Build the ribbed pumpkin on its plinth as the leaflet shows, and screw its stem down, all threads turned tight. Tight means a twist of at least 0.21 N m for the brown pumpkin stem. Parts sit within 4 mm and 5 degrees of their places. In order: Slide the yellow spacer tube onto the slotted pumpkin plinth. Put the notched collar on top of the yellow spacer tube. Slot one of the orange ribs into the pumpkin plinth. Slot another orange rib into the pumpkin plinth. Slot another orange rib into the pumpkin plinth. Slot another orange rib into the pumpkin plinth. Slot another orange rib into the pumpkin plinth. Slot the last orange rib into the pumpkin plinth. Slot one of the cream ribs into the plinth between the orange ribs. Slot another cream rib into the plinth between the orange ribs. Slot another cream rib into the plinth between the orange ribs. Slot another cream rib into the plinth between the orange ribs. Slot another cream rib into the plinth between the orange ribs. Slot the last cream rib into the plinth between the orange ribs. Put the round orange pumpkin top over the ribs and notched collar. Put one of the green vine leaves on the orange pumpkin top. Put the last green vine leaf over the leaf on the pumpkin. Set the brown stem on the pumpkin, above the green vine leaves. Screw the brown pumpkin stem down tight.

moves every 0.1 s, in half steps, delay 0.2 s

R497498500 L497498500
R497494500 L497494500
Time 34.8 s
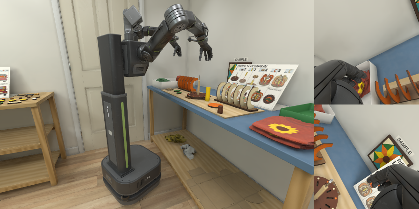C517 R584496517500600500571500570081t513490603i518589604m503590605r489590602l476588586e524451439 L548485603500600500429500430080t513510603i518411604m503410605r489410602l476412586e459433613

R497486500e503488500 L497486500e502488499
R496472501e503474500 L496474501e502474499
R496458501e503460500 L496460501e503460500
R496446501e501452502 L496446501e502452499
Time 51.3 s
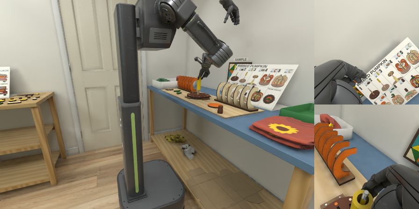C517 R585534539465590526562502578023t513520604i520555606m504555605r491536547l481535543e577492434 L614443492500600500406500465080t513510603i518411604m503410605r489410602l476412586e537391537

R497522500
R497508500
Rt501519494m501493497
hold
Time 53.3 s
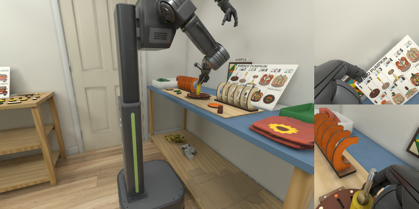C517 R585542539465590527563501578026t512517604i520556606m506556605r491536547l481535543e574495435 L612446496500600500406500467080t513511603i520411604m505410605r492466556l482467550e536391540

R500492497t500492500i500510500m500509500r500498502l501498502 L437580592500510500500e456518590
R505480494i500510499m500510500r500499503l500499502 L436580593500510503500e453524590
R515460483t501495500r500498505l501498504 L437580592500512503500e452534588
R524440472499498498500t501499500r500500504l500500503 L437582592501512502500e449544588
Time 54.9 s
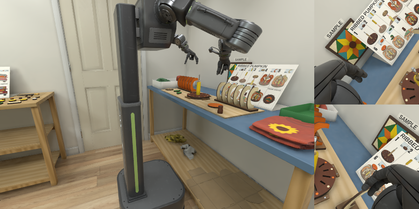C517 R605517491485598512563500578044t513511604i520568605m505568606r491534555l482533549e582478395 L570504563500600499400500494080t513511603i520411604m505410605r492466556l482467550e486437597

R542462381489500486500 L438580593502512499500
R540464388489500486500 L438580593502512499500
R533468406489500489500 L438580593501510502500
R524476430491500492500 L438582593501510502500
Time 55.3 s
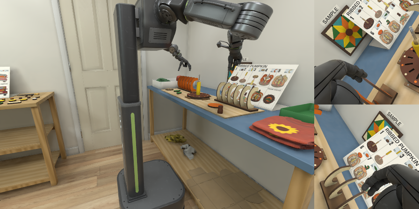C517 R613510470495600505562499578044t513511604i520568605m505568606r491534555l482533550e578469379 L560518580500600499400500502080t513511603i520411604m505410605r492466556l482467550e471444596

R514486456494500495500 L438582593500512500500
L437580595502512499500
R501496492 L438580596502510499500
L436580597503510500500
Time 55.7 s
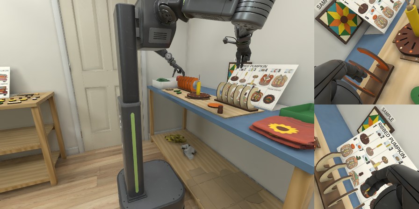C517 R617507458500600500562500578044t513511604i520568605m505568606r491534555l482533550e573463371 L549533597500600499400500509080t513511603i520411604m505410605r492466556l482467550e466446595

L441576594503510498500e528544501
L445574589503512498500e525556496
L452564572502510499500e522558493
L462548552502508499500e521552494
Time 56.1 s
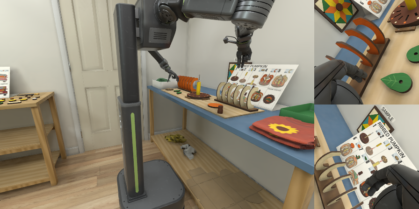C517 R617506458500600500562500578044t513511604i520568605m505568606r491534555l482533550e573462370 L539548614500600499401500515080t513511603i520411604m505410605r492466556l482467550e470450595

L476530531e509538493
Le505520496
L494504502
hold
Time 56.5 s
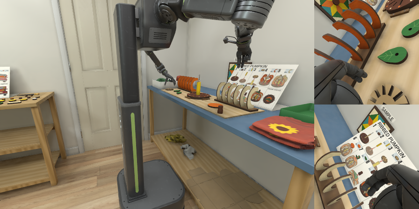C517 R617506458500600500562500578044t513511604i520568605m505568606r491534555l482533550e573462370 L533556624500600500402500520080t513511603i520411604m505410605r492466556l482467550e473460594

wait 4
L498496497
hold
hold
hold
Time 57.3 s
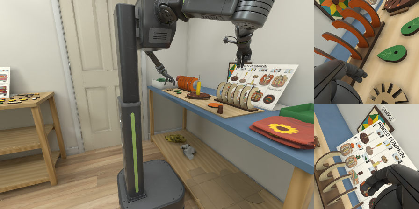C517 R617506458500600500562500578044t513511604i520568605m505568606r491534555l482533550e573462370 L533556624500600500402500520080t513511603i520411604m505410605r492466556l482467550e473460594

L500508497
L500520497
L500534497
L499544496
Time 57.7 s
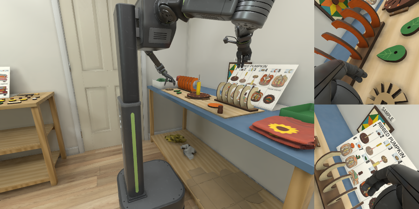C517 R617506458500600500562500578044t513511604i520568605m505568606r491534555l482533550e573462370 L533557624500600500402500520080t513511603i520411604m505410605r492466556l482467550e473461594

R498500497 L498542497
L498534497
L498520497
Lt500497501i500505501m500503500
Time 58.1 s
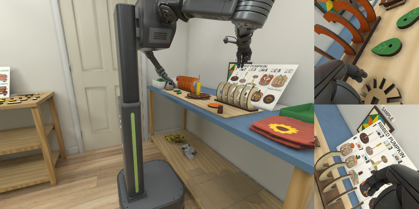C517 R617507458500600500562500578044t513511604i520568605m505568606r491534555l482533550e573462370 L533564624500600500402500520080t513511603i520411604m505410605r492466556l482467550e476467593

L499502498t500495501i500508501m500505500
L499502498m500505500
L499502498t500498501i500501500m500505500
Lm500505500
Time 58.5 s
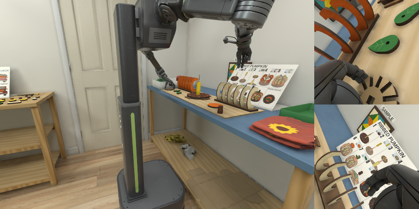C517 R617507457500600500562500578044t513511604i520568605m505568606r491534555l482533550e573462370 L533566623500600500402500520080t513508604i520416605m505414605r492466556l482467550e477470592

R499498498 Lt500494502i500504501m500501501
Lt500486502i500508501m500504500r500500498l500500499
Lt500479503i500511502m500507501l500500498
L499498498t501477502i499511501m500510500r500500497l501500498
L499488498l501500498e490498500
L499474498i499512501r500500498l501500498e481490502
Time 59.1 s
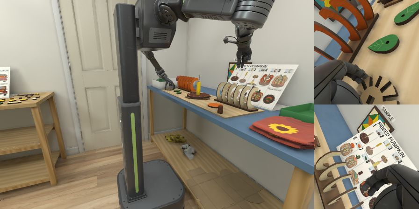C517 R617506457500600500562500578044t513511604i520568605m505568606r491534555l482533550e573462370 L533567623500600500402500520077t512507604i520417605m505416605r492466554l482467549e477470592

L499460498t501480502r500500498l500500498e472478504
L498456497
L499468498r500500498l500500498
L499482498
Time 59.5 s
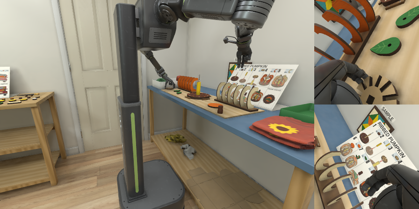C517 R617506458500600500562500578044t513511604i520568605m505568606r491534555l482533550e573462370 L533563623500600500402500520076t513506604i520417605m505416605r492467552l483467547e474468592

Lr500500498l500499498
hold
hold
L504488489r500499499l500499499
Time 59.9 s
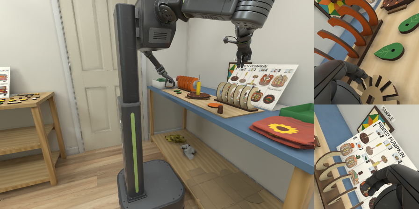C517 R617506457500600500562500578044t513511604i520568605m505568606r491534555l482533550e573462370 L533559623500600500402500520076t513506604i520417605m505416605r492467550l482467545e472465593

L513476477
L527456456
L538438438
L546422422r500499499l500500499
